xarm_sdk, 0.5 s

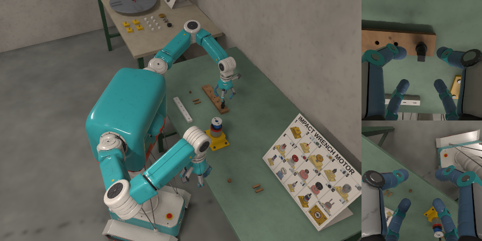R 397 -302 333, 0 0 -100, -56 83 0, 51, tips 0 -32 123, 33 0 123, 0 32 123, -33 0 123. L 385 392 112, 0 0 -100, 100 -2 0, 58, tips 0 35 123, 35 0 123, 0 -36 123, -35 0 123. Base. Camera 539 -932 1329, -20 65 -73, 96 28 -2
right.set_servo_cartesian([397.1, -301.9, 332.6, 179.9, 0.1, -145.9])
right.set_gripper_position(345)
right.move_thumb(0.0, -32.4, 123.1)
right.move_index(32.8, 0.0, 123.3)
right.move_middle(0.0, 32.2, 123.3)
right.move_ring(-32.6, 0.0, 123.4)
left.set_servo_cartesian([385.4, 391.6, 111.7, 179.8, 0.1, 88.9])
left.set_gripper_position(388)
left.move_thumb(0.0, 35.2, 123.1)
left.move_index(35.4, 0.0, 122.8)
left.move_middle(0.0, -35.7, 122.7)
left.move_ring(-35.4, 0.0, 122.9)
base.move(0.0, 0.0, 0.0)

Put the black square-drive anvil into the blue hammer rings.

right.set_servo_cartesian([397.3, -301.8, 332.6, 179.9, 0.2, -145.9])
right.set_gripper_position(346)
right.move_index(32.1, 0.0, 123.3)
right.move_middle(0.0, 31.9, 123.2)
right.move_ring(-32.3, 0.0, 123.4)
left.set_servo_cartesian([385.2, 394.8, 98.0, 179.7, 0.0, 88.5])
left.set_gripper_position(387)
left.move_index(34.8, 0.0, 122.8)
left.move_middle(0.0, -35.9, 122.7)
left.move_ring(-34.7, 0.0, 122.8)
